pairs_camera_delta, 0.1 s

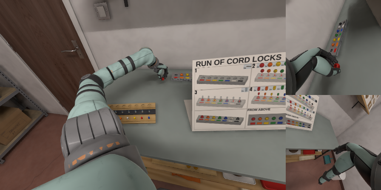R 433 189 65, 13 72 68, 88 -40 26, 81, tips 13 -10 103, 18 89 104, 3 90 105. L 119 -104 748, 13 73 67, -79 48 -38, 13, tips 13 -26 105, 20 -53 105, 5 -51 105. Base. Head 62 39. Camera 515, -13 -72 -68

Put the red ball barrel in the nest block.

R: position x=+0 y=+0 z=+0 thumb thumb_x=+0 thumb_y=+0 thumb_z=+0 index index_x=+0 index_y=+0 index_z=+0 | L: position x=+41 y=-26 z=+20 rotation rx=+1.4 ry=+2.8 rz=+2.0 grip=-3 thumb thumb_x=+1 thumb_y=-3 thumb_z=-1 index index_x=+0 index_y=+1 index_z=+0 middle middle_x=+0 middle_y=+1 middle_z=-1 | head pan=-0.1 tilt=+0.0
